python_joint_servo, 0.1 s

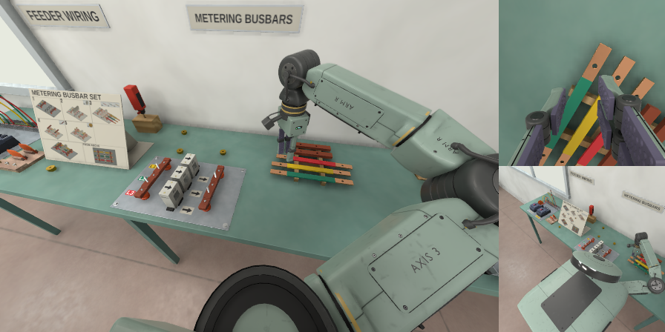R joints 58 108 -72 107 -70 102 -64, 673 -18 144, 3 -5 -100, 89 46 0, 32. Torso joints 618. Base. Head 12 45. Camera 236 17 500, 69 15 -71, 21 -98 0
arm.servo_j([1.018, 1.891, -1.260, 1.870, -1.222, 1.779, -1.123])
arm.gripper.move(0.032)
torso.move(0.618)
base.move(0.000, 0.000, 0.000)
head.move(0.209, 0.784)

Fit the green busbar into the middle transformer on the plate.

arm.servo_j([1.123, 1.874, -1.277, 1.813, -1.233, 1.790, -1.088])
